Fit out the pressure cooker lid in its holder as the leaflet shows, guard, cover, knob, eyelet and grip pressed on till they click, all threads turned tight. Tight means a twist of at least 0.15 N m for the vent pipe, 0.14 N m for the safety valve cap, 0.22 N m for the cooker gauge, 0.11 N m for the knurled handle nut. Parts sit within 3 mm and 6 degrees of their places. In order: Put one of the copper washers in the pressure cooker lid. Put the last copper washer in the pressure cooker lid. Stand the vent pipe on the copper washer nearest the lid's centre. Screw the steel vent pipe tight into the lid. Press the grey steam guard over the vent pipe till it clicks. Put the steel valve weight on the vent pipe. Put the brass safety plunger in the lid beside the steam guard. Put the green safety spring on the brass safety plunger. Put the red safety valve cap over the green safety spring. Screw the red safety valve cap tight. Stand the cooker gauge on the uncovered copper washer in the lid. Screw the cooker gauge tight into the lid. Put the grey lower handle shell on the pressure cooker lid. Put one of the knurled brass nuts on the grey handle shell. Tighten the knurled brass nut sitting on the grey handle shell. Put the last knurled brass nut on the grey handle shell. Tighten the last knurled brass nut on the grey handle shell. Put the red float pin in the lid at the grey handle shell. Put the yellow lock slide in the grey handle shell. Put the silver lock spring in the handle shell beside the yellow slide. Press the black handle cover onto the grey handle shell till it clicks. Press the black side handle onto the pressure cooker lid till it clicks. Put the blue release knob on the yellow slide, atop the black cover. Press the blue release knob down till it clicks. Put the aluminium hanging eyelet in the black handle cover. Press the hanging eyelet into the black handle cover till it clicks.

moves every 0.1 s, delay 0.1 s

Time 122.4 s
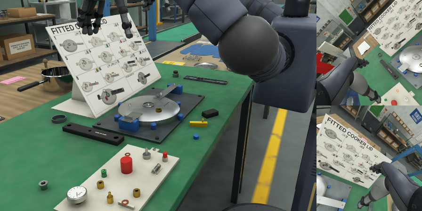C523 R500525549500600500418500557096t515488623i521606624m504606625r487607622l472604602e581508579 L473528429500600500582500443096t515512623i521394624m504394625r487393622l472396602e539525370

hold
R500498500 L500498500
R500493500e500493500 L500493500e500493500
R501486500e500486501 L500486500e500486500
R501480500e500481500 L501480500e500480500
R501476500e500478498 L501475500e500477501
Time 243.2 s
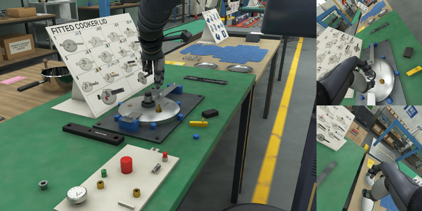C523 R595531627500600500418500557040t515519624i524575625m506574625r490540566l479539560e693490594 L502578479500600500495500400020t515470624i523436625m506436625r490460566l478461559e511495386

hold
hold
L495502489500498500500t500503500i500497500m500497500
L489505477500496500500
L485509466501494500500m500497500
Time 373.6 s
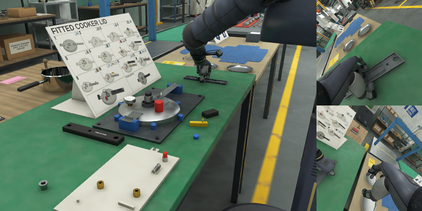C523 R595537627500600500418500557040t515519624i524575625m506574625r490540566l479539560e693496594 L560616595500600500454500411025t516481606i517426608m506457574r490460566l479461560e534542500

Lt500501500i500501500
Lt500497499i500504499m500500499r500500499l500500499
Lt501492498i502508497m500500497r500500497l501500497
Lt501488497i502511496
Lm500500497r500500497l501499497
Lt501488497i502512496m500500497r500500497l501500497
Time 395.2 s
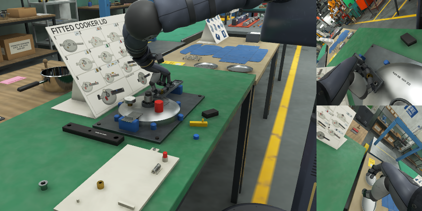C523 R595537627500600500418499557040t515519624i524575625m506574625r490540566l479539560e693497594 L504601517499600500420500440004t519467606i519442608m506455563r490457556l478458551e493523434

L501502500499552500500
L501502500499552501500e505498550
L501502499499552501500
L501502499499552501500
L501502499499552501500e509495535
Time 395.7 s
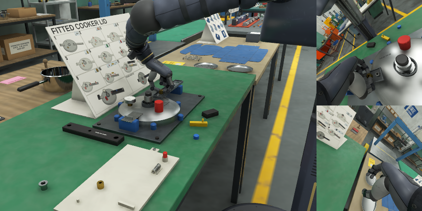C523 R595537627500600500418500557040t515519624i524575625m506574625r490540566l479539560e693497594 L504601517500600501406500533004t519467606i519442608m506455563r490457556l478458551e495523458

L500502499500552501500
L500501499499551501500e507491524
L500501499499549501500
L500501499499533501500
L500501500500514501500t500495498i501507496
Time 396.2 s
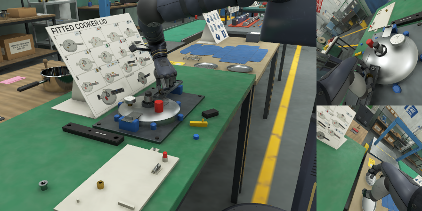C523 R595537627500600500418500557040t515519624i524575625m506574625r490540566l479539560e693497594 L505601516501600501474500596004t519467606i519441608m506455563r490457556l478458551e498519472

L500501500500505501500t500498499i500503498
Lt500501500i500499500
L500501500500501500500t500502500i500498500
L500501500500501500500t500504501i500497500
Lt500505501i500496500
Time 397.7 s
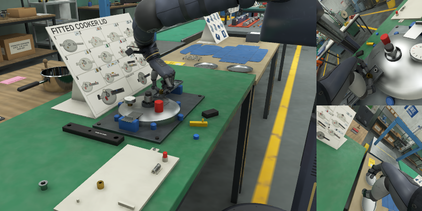C523 R595537627500600500418500557040t515519624i524575625m506574625r490540566l479539560e693497594 L505602517499600500418500557010t518471606i518435608m506457574r490459564l478461558e496523464

L499499499500447500500r500501501
L499499500500447500500r500501501e495501451
L499500499501447500500
L499499499501447500500e498493452
L500500499501448500500
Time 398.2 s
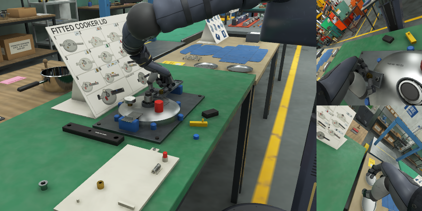C523 R595537627500600500418500557040t515519624i524575625m506574625r490540566l479539560e693497594 L504602517500600499408499460010t518471607i518435608m506457574r490460566l478461560e493524440

L500499500501453501500e499484468
L501499499501463500500
L501500499501470500500
L501500500501473500500
L502500500501474500500e504505487
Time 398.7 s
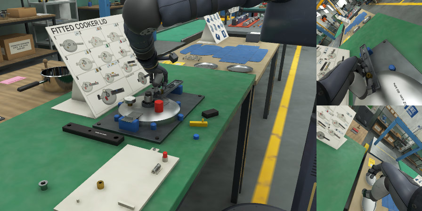C523 R595537627500600500418500557040t515519624i524575625m506574625r490540566l479539560e693497594 L503602517500600499466499406010t518471606i518435608m506457574r490460566l478461560e493517425

L502500499500472500500e511524481
L501500499500471500500e516535480
L499499499500470500500e518537484
L499500499500464500500e520540490
L499500500500456501500
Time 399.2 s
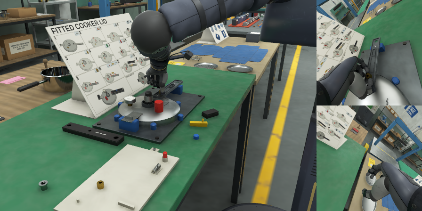C523 R595537627500600500418500557040t515519624i524575625m506574625r490540566l479539560e693497594 L504601516501600500518500402010t518471606i518435608m506457574r490460566l478461560e499529416

L499500500500451501500
L500499500500448501500
L501500500499447501500
L501500500499447500500e518534543
L501500500499458500500t499495500i500505500
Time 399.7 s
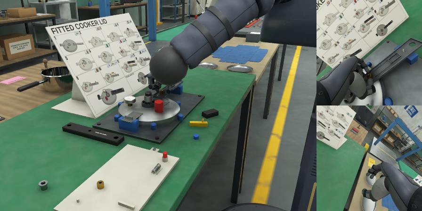C523 R595537627500600500418500557040t515519624i524575625m506574625r490540566l479539560e693497594 L504601516500600501590500456010t518471606i518435608m506457574r490460566l478461560e509550425

L501500501499479501500
L501501500499493500500t500496500i501506500
L500501499499497500500t501502500i501506500
Lt500501499i500502499
Lt500497498i500504497m500500499r500500498l501500499
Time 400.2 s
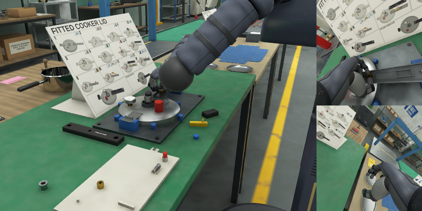C523 R595537627500600500418500557040t515519624i524575625m506574625r490540566l479539560e693497594 L504601516500600501600500496005t517468607i518440609m506457574r490460566l478461560e514557435

Lt501494497i501504496m500500497r500500497l501500497
L501500500t500497499i500502499
Lt500497499i501504499m500500497r500500497l500500497
L500500500500512500500m500500497r500500497l500500498
L500500501500534500500m500500497r500500497l500500498e485479472
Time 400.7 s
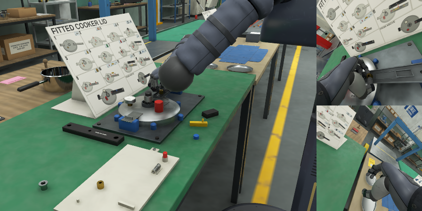C523 R595537627500600500418500557040t515519624i524575625m506574625r490540566l479539560e693497594 L504601516500600500600500496004t518467606i518441608m506457571r490460563l479460557e514557435

L499500500500549500500m500500497r500500497l500499498
L499500500500553499500t500497498i500506497m500500497l500499498
L500500500500552499500t500496498i501506497m500500497r500499498l500499498e484464469
L500501500501551500500t500495497i501507496m500500497r500499498l500499498
L500501500501547499500t500494497i502509495m500499498l500499498
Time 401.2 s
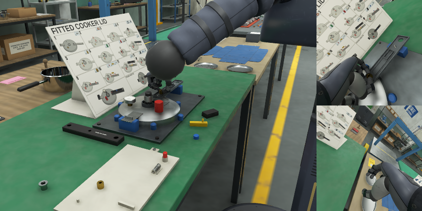C523 R595537627500600500418500557040t515519624i524575625m506574625r490540566l479539560e693497594 L504601516500600499563499422003t518467606i518441608m507456566r490460559l478459553e505542418

L501500500501539499500t500493497m500499498r499499498e485469499
L501500500501533499500e482465509
L501500500500531500500m500499499r499499499e482465515
L500500500500530500500r500498499
L499500500500529500500
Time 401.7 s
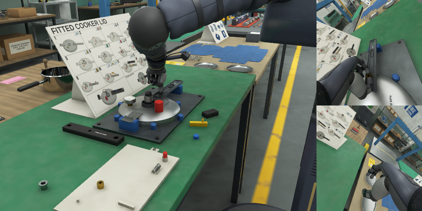C523 R595537627500600500418500557040t515519624i524575625m506574625r490540566l479539560e693497594 L504601517500600500494500400004t517467606i519440608m507455563r490458556l478458551e496523419

L499500500500529500500
L500500500500531500500e498503516
L500500500500538500500
L500500500500545499500
L501500500500549499500
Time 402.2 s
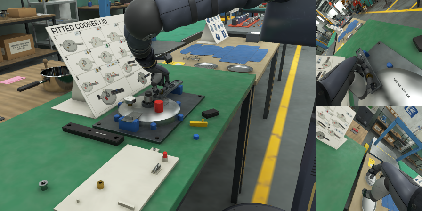C523 R595537627500600500418499557040t515519624i524575625m506574625r490540566l479539560e693497594 L504601517499600500437499422004t517467606i519440608m506455563r490457556l478458551e494522428

L501500500500552500500e500505545
L501500500500554500500
L501500500500554500500e504499551
L501500500499554500500
L501501499499554501500
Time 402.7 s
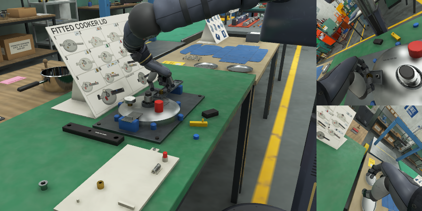C523 R595537627500600500418500557040t515519624i524575625m506574625r490540566l479539560e693497594 L504601517500600501400500509004t517467606i519441608m506455563r490457556l478458551e494524452

L501501499499554501500e509493538
L501500499499554501500
L501500499499554501500
L501500499500551501500e504490518
L500500499500534500500
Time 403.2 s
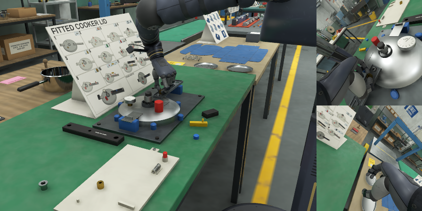C523 R595537627500600500418500557040t515519624i524575625m506574625r490540566l479539560e693497594 L504601516500600500456500590004t517467606i519441608m506455563r490457556l478458551e498521470

L500500500499514501500t501495498i501508496
L500500500499505501500t500498499i500503499
Lt500501500i500499500
L500501500500501500500t500502500i500498500
Lt500504502i500497500
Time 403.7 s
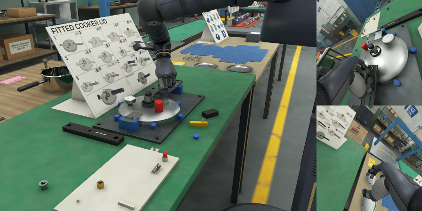C523 R595537627500600500418500557040t515519624i524575625m506574625r490540566l479539560e693497594 L504601516500600500487500599005t518467606i518440608m506455563r490457556l478458551e498519473

Lt500504500i500497500
hold
L500499500500498500500t500500499i500498500m500501505r500502504l501502502
L500499500500480500500m500502507r500501503l501503503
L500500500500458500500m500502507r500502507l500502505
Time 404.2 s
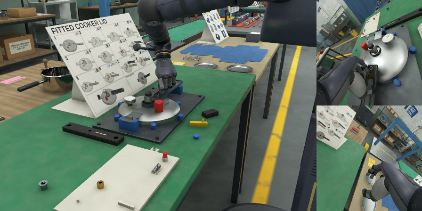C523 R595537627500600500418500557040t515519624i524575625m506574625r490540566l479539560e693497594 L504602516500600500487500599011t518472606i518436608m506455563r490457556l478458551e498519473

L500501500500448500500m500500506r500500504e495508482
L499500500500447500500m500500505r500500504l500500502
L499500500500447500500r500500502l501500502
L499500500501447500500r500500502e492507461
L499500500501447500500r500500502
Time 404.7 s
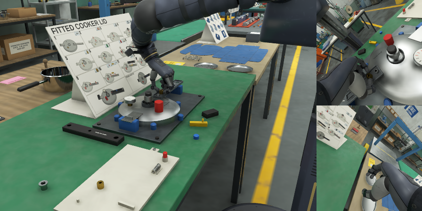C523 R595537627500600500418500557040t515519624i524575625m506574625r490540566l479539560e693497594 L504602517500600499413500549010t518471606i518436608m506457574r490459563l478461557e496524462

L499499500501446500500l500500502e493501453
L499500500501446500500r500501501
L500500499501447500500r500501501e498497450
L500500499501448500500
L499499500501449500500e500487462
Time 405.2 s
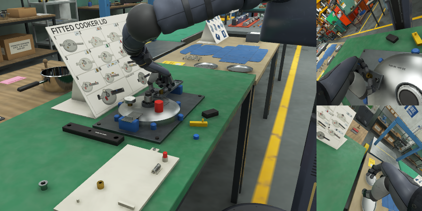C523 R595537627500600500418500557040t515519624i524575625m506574625r490540566l479539560e693497594 L504602517499600499408499460010t518471606i518436608m506457574r490459566l479461559e494524437

L500499499501457500500
L501499499501467500500i499500499e498483484
L501500500501472500500
L501500500501473500500e503502488
L502499500500472499500e510521481
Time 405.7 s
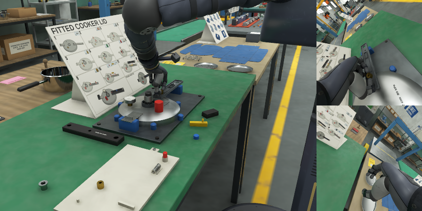C523 R595537627500600500418500557040t515519624i524575625m506574625r490540566l479539560e693497594 L503602516500600499466499406009t518470606i518436608m506457574r490460566l479461559e493517424

L501500499500470500500e515532480
L499500499500469501500e518536483
L499500499500466501500e521540488
L500500500500459500500
L500500500500453500500
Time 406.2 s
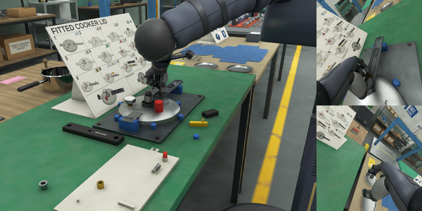C523 R595537627500600500418500557040t515519624i524575625m506574625r490540566l479539560e693497594 L504601516500600499521499402009t518470606i518436607m507457574r490460566l479461559e502533415

L500500500500449501500
L500500500499447501500
L501500500499446501500
L501501500499453501500t500495500i501505500e518529541
L502501500499472500500
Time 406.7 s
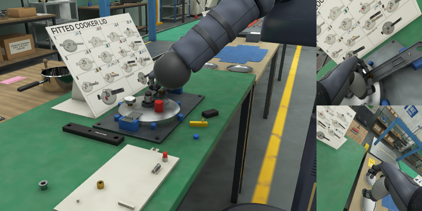C523 R595537627500600500418500557040t515519624i524575625m506574625r490540566l479539560e693497594 L503601516501600501591500459009t518470606i518436607m507457574r490460566l479461559e512554428

L501500500499490500500t500497500
L500500500499497500500t500502500i500505500
Lt501500499i500502499
L500501500499499500500t501496497i501504497m500500497r500500497l500499498
Lt501491496i501506496l501500497
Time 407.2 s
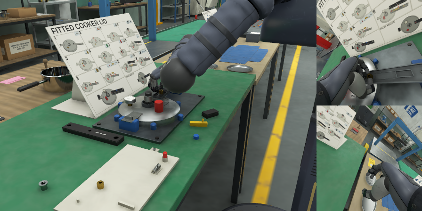C523 R595537627500600500418500557040t515519624i524575625m506574625r490540566l479539560e693497594 L504601516500600501600500495005t517469607i518441608m507457574r490460566l479461559e515558435

Lm500500497r500500497l501499497
Lt500492497i501508497m500500497r500500497l501499498
L500500500500507500500t501492497m500500497r500500497l501500498
L500500501500528500500t501493497m500500497r500500497l500500498
L499501501500546500500t501494497i502507496m500500497r500500497l500500498e481472463
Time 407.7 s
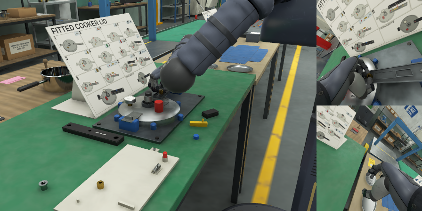C523 R595537627500600500418500557040t515519624i524575625m506574625r490540566l479539560e693497594 L504601516500600500600500492003t517467606i518441608m507457569r490460561l479460556e514557434

L500501501500552499500i501507496m500500497l500500498
L500500501500553499500t500493497i501508496m500500497r500499497l500499498
L501500501501552499500m500500497l500499498e483463475
L501500500501549499500m500499498
L501500500500543499500r499499499l500499499
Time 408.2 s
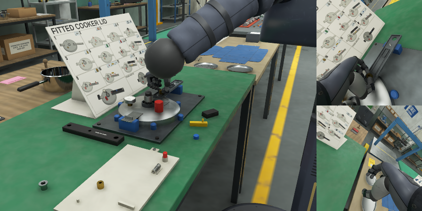C523 R595537627500600500418500557040t515519624i524575625m506574625r490540566l479539560e693497594 L503602516500600499551500414003t518466606i518441608m507457564r490459557l479459552e505540416

L501501500500536500500i502509495m500499499l500499499e484470506
L501501500501533500500
L500501500500533499500r500498499
L500500500500532500500
L500500500500532500500
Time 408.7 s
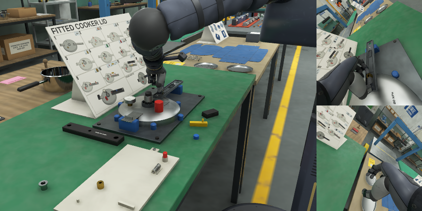C523 R595537627500600500418500557040t515519624i524575625m506574625r490540566l479539560e693497594 L503602517500600500482500402003t518466606i518441608m507455563r490458556l478458551e497525419

L501501500500536500500
L501500500500542500500
L501500500500547500500
L501501500500551500500
L501500499500553500500e499500549
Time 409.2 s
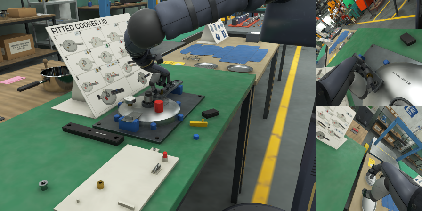C523 R595537627500600500418500557040t515519624i524575625m506574625r490540566l479539560e693497594 L504602517500600500420500440003t518466606i518441608m507455563r490457556l478458551e495528432

L501500499500553500500
L501501499500553500500t499495498i501508496
L501501499500553501500t499496498i501507496e506494546
L501500499500554501500t499495498i501508496e506488543
L500500499500554501500t500494497i502508495
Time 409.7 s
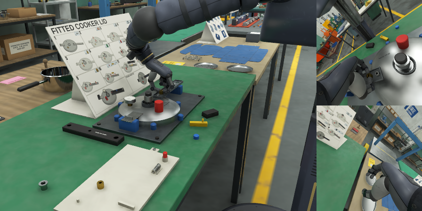C523 R595537627500600500418500557040t515519624i524575625m506574625r490540566l479539560e693497594 L504602517501600501407500537004t518467606i518441608m507455563r490457556l478458551e496527458

L500501499500553501500i502509495
L500501499500553501500e505490523
L499500499500545501500t499493497
L499500499500525500500
L499500500500508500500t500496498i501505497
